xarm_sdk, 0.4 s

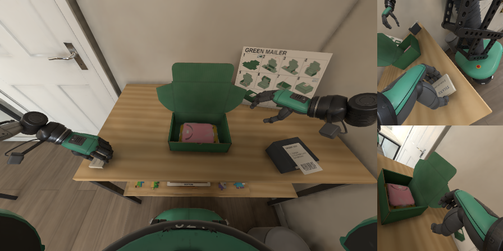R 455 -260 187, 32 29 -90, 66 61 43, 53, tips 15 13 124, 21 81 126, 4 81 126, -12 82 121, -27 84 110. L 336 373 33, -2 0 -100, 7 100 0, 50, tips 15 -17 124, 21 -82 126, 4 -82 126, -12 -82 122, -27 -79 109. Base. Head 1 45. Camera 122 1 518, 63 1 -77, 1 -100 0
right.set_servo_cartesian([455.4, -260.0, 187.3, 154.3, 0.2, 132.7])
right.set_gripper_position(473)
right.move_thumb(14.6, 12.7, 124.3)
right.move_index(21.0, 81.2, 125.7)
right.move_middle(4.0, 81.0, 125.6)
right.move_ring(-12.4, 81.9, 121.2)
right.move_little(-27.1, 83.7, 109.5)
left.set_servo_cartesian([336.4, 373.0, 32.8, 179.9, -1.1, 176.0])
left.set_gripper_position(441)
left.move_thumb(15.3, -17.3, 124.3)
left.move_index(21.2, -82.1, 125.6)
left.move_middle(4.2, -82.2, 125.6)
left.move_ring(-12.4, -82.1, 121.6)
left.move_little(-27.5, -79.1, 109.1)
base.move(0.0, 0.0, 0.0)
head.move(0.7, 45.2)

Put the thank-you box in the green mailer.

right.set_servo_cartesian([455.3, -260.0, 187.0, 154.3, 0.2, 132.7])
right.set_gripper_position(471)
right.move_thumb(14.7, 12.7, 124.3)
right.move_ring(-12.4, 82.0, 121.2)
right.move_little(-27.0, 83.7, 109.5)
left.set_servo_cartesian([335.6, 373.4, 68.0, 179.9, -1.2, 176.0])
left.set_gripper_position(310)
left.move_thumb(15.7, -32.7, 121.2)
left.move_index(21.0, -71.9, 124.6)
left.move_middle(4.2, -77.5, 125.1)
left.move_ring(-12.4, -80.8, 121.6)
left.move_little(-27.4, -77.7, 109.2)
base.move(0.0, -0.1, 0.0)
head.move(0.5, 45.2)
